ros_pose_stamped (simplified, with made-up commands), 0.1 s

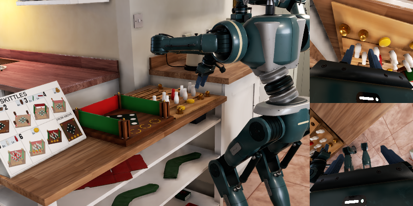R 389 -150 1048, 0 0 -100, 0 -100 0, 110. L 373 131 816, 34 15 -93, -39 92 1, 42. Base. Camera -1144 1167 1295, 85 -43 -30, -46 -89 -4
right_pose: {position: {x: 0.3889, y: -0.1499, z: 1.0485}, orientation: {x: -1.000, y: 0.000, z: 0.000, w: 0.000}}
right_gripper: {position: 0.1100}
left_pose: {position: {x: 0.3731, y: 0.1311, z: 0.8156}, orientation: {x: -0.194, y: 0.963, z: 0.041, w: 0.184}}
left_gripper: {position: 0.0421}
base: {forward: 0.0000, left: 0.0000, turn_left: 0.000}

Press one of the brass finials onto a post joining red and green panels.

right_pose: {position: {x: 0.3890, y: -0.1499, z: 1.0485}, orientation: {x: -1.000, y: 0.000, z: 0.000, w: 0.000}}
left_pose: {position: {x: 0.3732, y: 0.1310, z: 0.8154}, orientation: {x: -0.194, y: 0.963, z: 0.041, w: 0.184}}
